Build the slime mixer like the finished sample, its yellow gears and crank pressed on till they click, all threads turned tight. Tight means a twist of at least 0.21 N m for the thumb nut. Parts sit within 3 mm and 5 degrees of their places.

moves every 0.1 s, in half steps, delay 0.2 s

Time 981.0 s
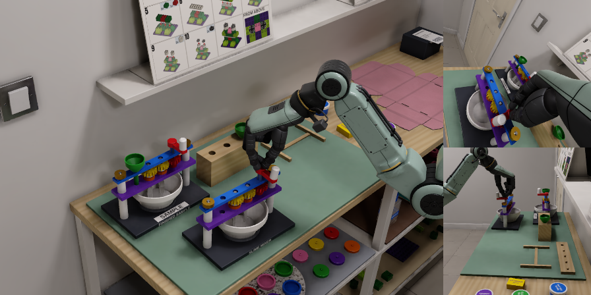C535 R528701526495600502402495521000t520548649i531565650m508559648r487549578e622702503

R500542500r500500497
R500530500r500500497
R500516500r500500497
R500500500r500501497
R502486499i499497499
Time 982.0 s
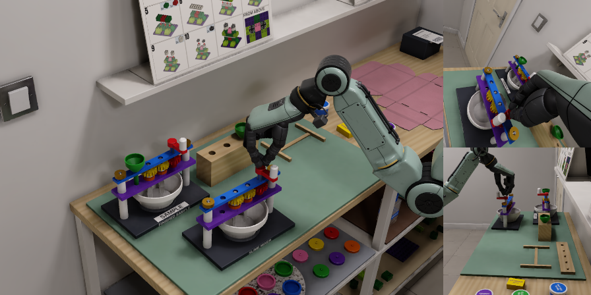C535 R528699526497600501402497521000t520550648i530564650m508561649r487550570e620702504

hold
hold
R498500501t500503499i500500499m500499500r500499501
R498500501r500499502
Ri500499500r500499503
Ri500499500
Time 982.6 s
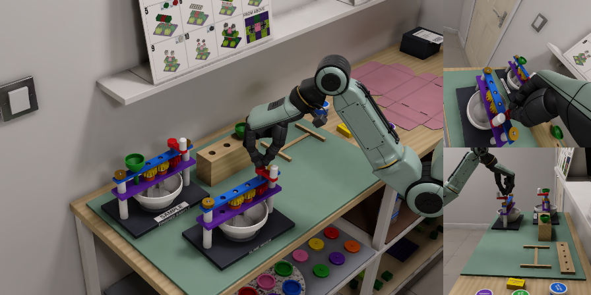C535 R528699526497600501402497521000t520550648i530564649m509561649r487551570e619701504

Ri500499500
R500496500t499500500i500503501m500503501r500499502
R500486500t499485501i502516502m501518502r500499504
R500478500t499468501i500525501m500532501r500499506
R500470500t500465500i500527500m499533500r500499506
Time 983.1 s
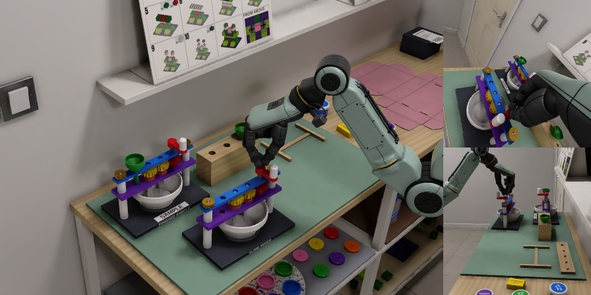C535 R528698526497600501402497521000t520549649i531566650m509563650r487549573e619701504

R499470513500502500500t500475499i499523499m499523499
R497478533500508500500
R496492560500518500500
R494508587500526500500t500499500
R493518600500528500500
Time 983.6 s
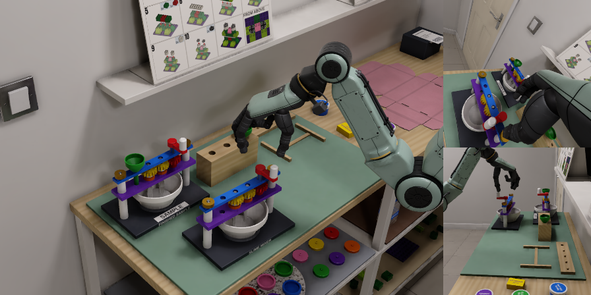C535 R528691531497600501403496525069t519512649i531600650m508600650r487548580e613699508

R491522605500530500500
R491524605500530500500
R491522605502530499500
R492522607503530501500
R491522605503530501500
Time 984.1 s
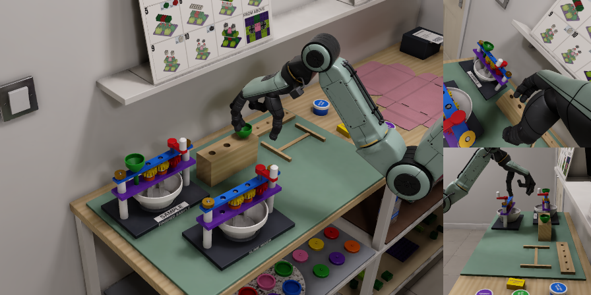C535 R525697559498600501414498550070t519512649i531601650m508601650r487548580e611697516

R491524601503530501500
R488528596503528501500
R486534575503520501500
R483536544
R487528518
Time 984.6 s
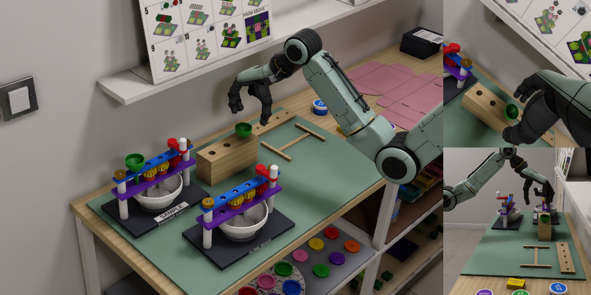C535 R523704586499600501430498571070t519512649i531601650m508601650r487548580e606692525

R493512504
hold
hold
R500500500500500500500
R500508500t500504500i500497500m500496500
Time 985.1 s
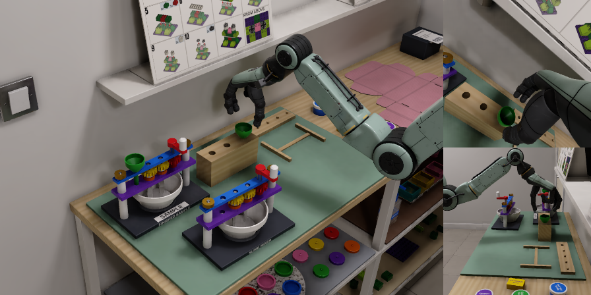C535 R521708590498600502431497573070t519512649i531601650m508601650r487548580e606692525

R500520500498502501500t500505500i500495500m500495500
R500530500t500505500m500495500
R500536500t500504500i500495500m500495500
R498534501t500504500i500495500m500495500
R498530501t500504500i500495500m500495500
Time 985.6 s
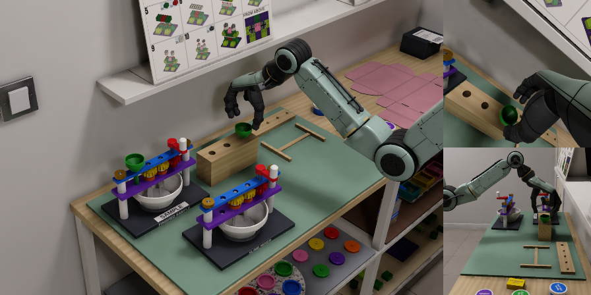C535 R521713590498600502432498573061t519516649i531596650m508596650r487548580e608693524

R500520500t500504500i500495500m500495500
Rt500504500i500495500m500495500
Rt500504500i500494500m500495500
Rt500504500i500494500m500495500
Rt500504500i500494500m500495500
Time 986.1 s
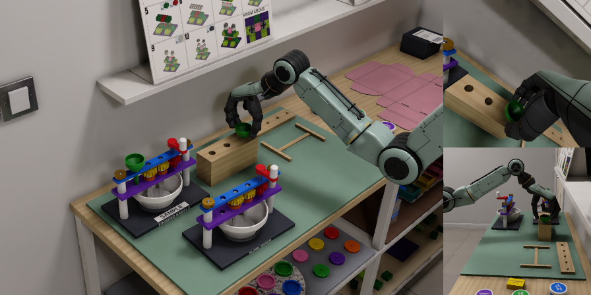C535 R520719590498600502432497573047t520522649i531588650m508588650r487548580e609694523

Rt500501500i500499500m500499500
Rt500505499i500498499m500498499r500500499
Rt501509498i499496499m500497498r500500496
Rt501511498i499495499m500495498
Rr500500496
Ri499494499m500494499r500500497
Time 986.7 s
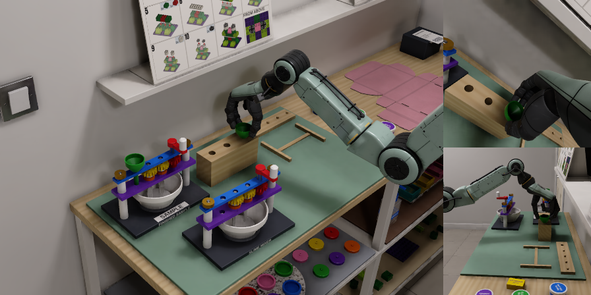C535 R520719590498600502432497573041t520525649i531585650m508585650r487548577e609694523

Rr500500497
Rr500500497
Rr500501497
hold
R502500499t500511498i500494499r500501497
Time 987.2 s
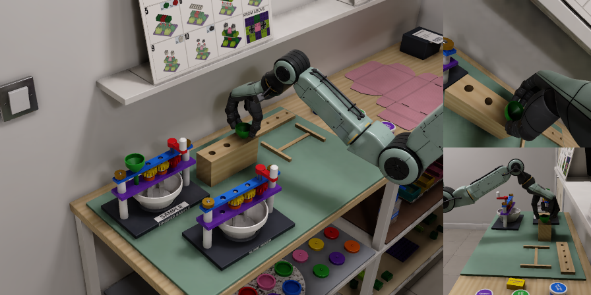C535 R520719591498600502432497573041t520525649i530585650m508584650r487548572e609694523

hold
hold
R502488499r499501498
R502476499
R500458500
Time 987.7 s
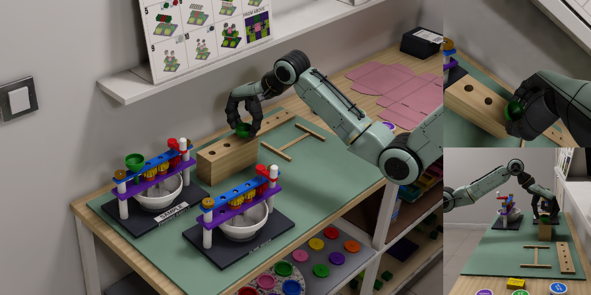C535 R521718590498600502432497573041t520525648i531585650m508585650r487550569e609694523

R500448500r500502500
R499448498
R501456494
R507472477504498502500
R512486452509496506500
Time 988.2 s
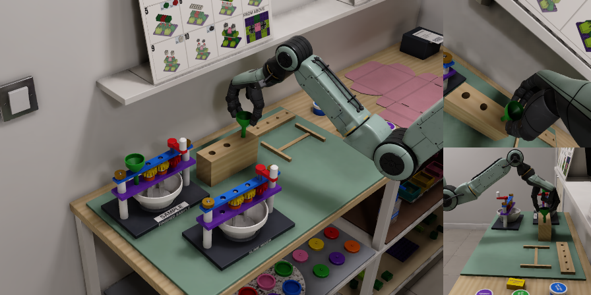C535 R521707590498600502432497573041t520525648i531585650m508585650r486552568e606692525

R514494422510494508500
R509494402509490504500
R494486397508484495500
R477478401506480487500
R466474406503476482500
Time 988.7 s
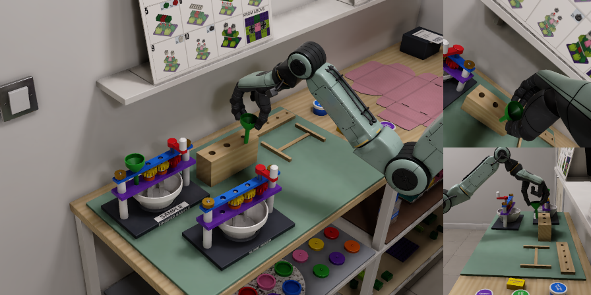C535 R523703572493599510428489568041t519525648i531584650m508584650r486552568e613698513

R463472405503474482500
R467474400504474488500
R472478397506472494500
R476484396506472498500
R478484398503476501500
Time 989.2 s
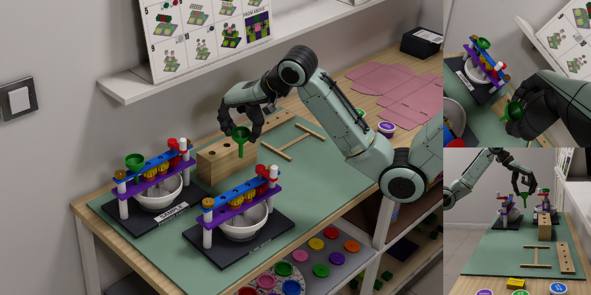C535 R515696545503599515413495549041t519525648i531584650m508584650r486552568e604696506

R477480401495480503500
R476474406486484504500t501510499
R477470412479488504500
R478470421475492502500
R485492448481496500500
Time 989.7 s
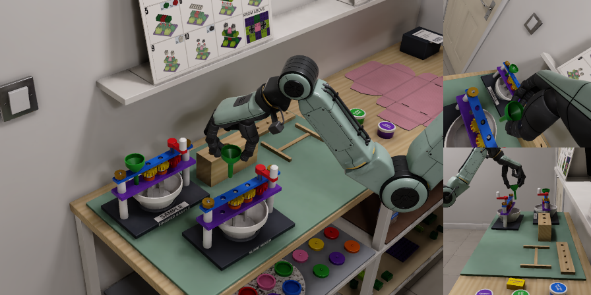C535 R508690518498599512405495532041t520524649i531584650m508584650r486552568e600694499

R493514474488498500500
R496516490
R499506498
hold
hold
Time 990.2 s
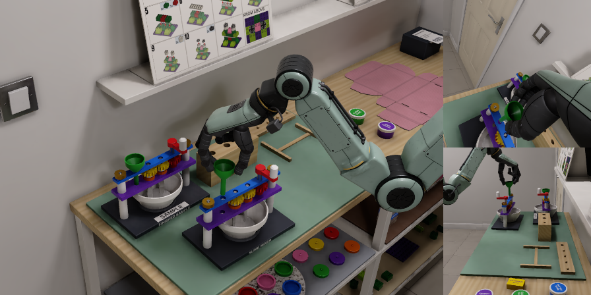C535 R505690507498600500404498529041t520524649i531584650m508584650r486552568e598693498

R500508504501500497500
R500514507
R500516504
R501514502
R500512500
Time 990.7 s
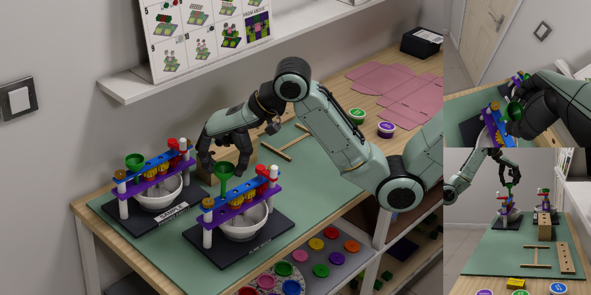C535 R506692508499600500404499529041t520524649i531584650m508584650r486552568e599694499

R500510500
hold
R500502500
hold
Rt502511498
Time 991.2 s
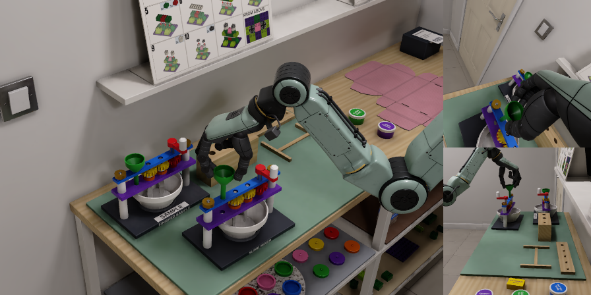C535 R506695508499600501404499529041t520524649i531584650m508584650r486552568e601695498

R500502500
R500520500
R500538500
R502544499
R500538500500500500500
R500526500
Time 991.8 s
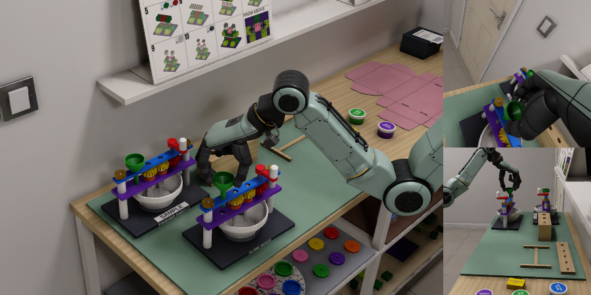C535 R506701508499600500404499529041t521524649i531584650m508584650r486552568e604696498

R500516500
R500510500
hold
hold
Rt500505499i499497499m500497499
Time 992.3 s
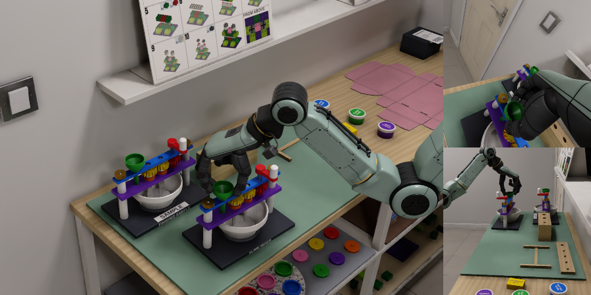C535 R505706508499600501404499529041t521524649i531584650m508584650r486552568e607697498

Rt500499500i500499500m500499500
Ri500501500m500501500
hold
Rt500499500i500502500m500502500
hold
Rt500495500i500505500m500505500r500500501
Rt500493500i500509500m500509500r500498505
Rt499494500m500509500r500499506
Rt499498500r500499506
Rr500499506
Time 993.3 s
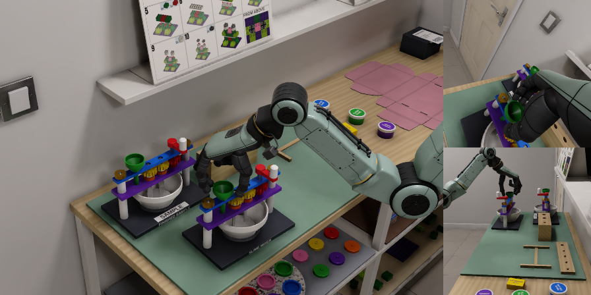C535 R506706508499600501404499529059t520516649i531594650m508594650r486551572e607697498

Rr500498505
R500494500r500498504
R500486500
R500478500
R500472500
